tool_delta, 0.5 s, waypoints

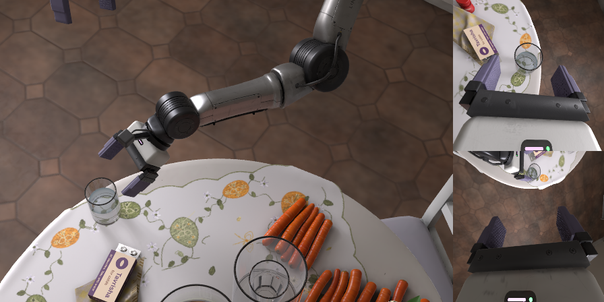R -249 928 879, 7 85 -52, -66 -35 -67, 94. L -202 1200 687, -70 56 -44, -53 0 85, 94. Camera 1344, 1 85 52, 100 -2 0

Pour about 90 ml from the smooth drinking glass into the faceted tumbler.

R500500500 L469501563500500500490
